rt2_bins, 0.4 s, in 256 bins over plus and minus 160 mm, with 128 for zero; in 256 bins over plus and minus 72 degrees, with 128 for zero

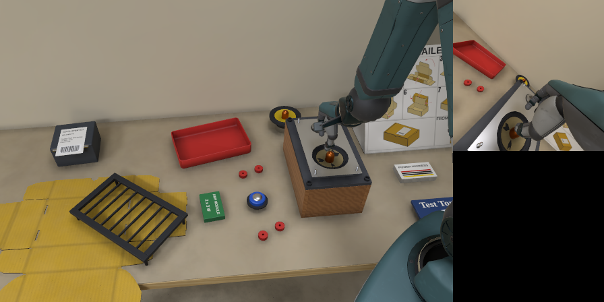R 423 -299 182, 4 -2 -100, 74 -67 5, 20, tips 15 23 124, 16 71 125, 6 44 74. Base. Camera 110 386 839, 49 -53 -69, -75 -66 -3

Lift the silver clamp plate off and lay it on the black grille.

0 117 125 118 127 128 125 204 128 124 129 128 131 129 128 128 129 128 128 128
